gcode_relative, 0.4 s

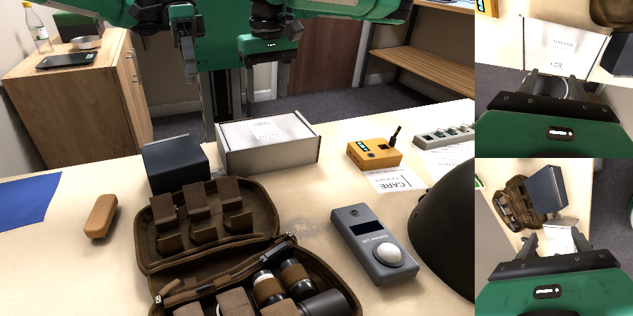R 532 -156 196, 51 0 -86, -86 0 -51, 70. L 573 0 148, 0 0 -100, 2 -100 0, 64. Base. Camera 1147 -191 406, -80 16 -58, 23 97 -5

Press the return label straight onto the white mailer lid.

T1 G91 G1 X0.1 Y0.3 Z0.1 A0.0 B0.0 C0.0 S69.7
T2 G91 G1 X-4.8 Y65.8 Z45.9 A0.1 B0.4 C0.0 S69.8
